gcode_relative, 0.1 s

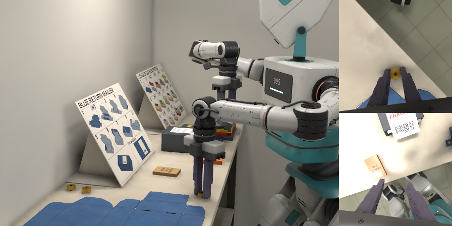R 290 -110 148, 0 0 -100, -82 -58 0, 54. L 487 232 16, 0 0 -100, -46 89 0, 25. Base. Camera 914 1500 561, -24 -95 -22, -97 24 1

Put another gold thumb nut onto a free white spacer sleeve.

T2 G91 G1 X2.2 Y-12.5 Z12.7 A0.0 B0.0 C0.0 S17.8
